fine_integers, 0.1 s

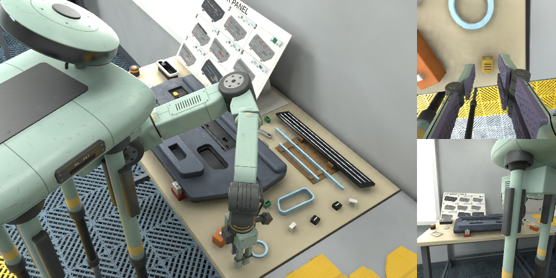R 224 -421 873, 1 1 -100, -47 -88 -1, 29. Base. Camera -319 -746 1903, 57 45 -69, 62 -79 0
22441,-42133,87320,-30429,7515,-53,2909,0,0,0

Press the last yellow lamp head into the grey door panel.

22380,-42319,87130,-30543,7544,-18,2909,0,11,0
